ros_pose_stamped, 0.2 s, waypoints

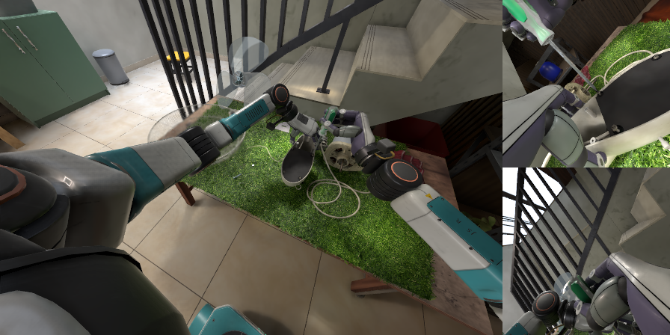R 629 87 272, 10 99 -11, 96 -7 28, 9, tips 16 33 121, 22 60 122, 5 55 121, -12 56 119, -27 56 107. L 697 130 94, 20 -15 -97, -13 97 -18, 71, tips 15 -7 122, 20 -96 121, 4 -89 123, -13 -87 119, -28 -88 105. Camera 175 42 544, 53 35 -77, 55 -84 0
right_pose: {position: {x: 0.6294, y: 0.0871, z: 0.2721}, orientation: {x: -0.476, y: -0.571, z: -0.555, w: 0.374}}
right_gripper: {position: 0.0091}
right_thumb: {thumb_x: 0.0156, thumb_y: 0.0332, thumb_z: 0.1210}
right_index: {index_x: 0.0221, index_y: 0.0597, index_z: 0.1223}
right_middle: {middle_x: 0.0049, middle_y: 0.0549, middle_z: 0.1207}
right_ring: {ring_x: -0.0125, ring_y: 0.0558, ring_z: 0.1188}
right_little: {little_x: -0.0275, little_y: 0.0557, little_z: 0.1073}
left_pose: {position: {x: 0.6973, y: 0.1304, z: 0.0938}, orientation: {x: -0.075, y: 0.989, z: -0.084, w: 0.094}}
left_gripper: {position: 0.0705}
left_thumb: {thumb_x: 0.0151, thumb_y: -0.0067, thumb_z: 0.1222}
left_index: {index_x: 0.0204, index_y: -0.0958, index_z: 0.1211}
left_middle: {middle_x: 0.0037, middle_y: -0.0887, middle_z: 0.1231}
left_ring: {ring_x: -0.0127, ring_y: -0.0866, ring_z: 0.1193}
left_little: {little_x: -0.0276, little_y: -0.0880, little_z: 0.1046}

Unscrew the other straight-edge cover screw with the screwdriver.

right_pose: {position: {x: 0.6308, y: 0.0863, z: 0.2721}, orientation: {x: -0.525, y: -0.506, z: -0.603, w: 0.324}}
right_gripper: {position: 0.0002}
right_thumb: {thumb_x: 0.0156, thumb_y: 0.0622, thumb_z: 0.1070}
right_index: {index_x: 0.0209, index_y: 0.0468, index_z: 0.1182}
right_middle: {middle_x: 0.0043, middle_y: 0.0491, middle_z: 0.1172}
right_ring: {ring_x: -0.0121, ring_y: 0.0525, ring_z: 0.1175}
right_little: {little_x: -0.0274, little_y: 0.0556, little_z: 0.1076}
left_pose: {position: {x: 0.6973, y: 0.1303, z: 0.0929}, orientation: {x: -0.076, y: 0.989, z: -0.085, w: 0.094}}
left_gripper: {position: 0.0557}
left_thumb: {thumb_x: 0.0168, thumb_y: -0.0208, thumb_z: 0.1220}
left_index: {index_x: 0.0202, index_y: -0.0908, index_z: 0.1221}
left_middle: {middle_x: 0.0038, middle_y: -0.0813, middle_z: 0.1229}
left_ring: {ring_x: -0.0120, ring_y: -0.0856, ring_z: 0.1194}
left_little: {little_x: -0.0276, little_y: -0.0881, little_z: 0.1049}
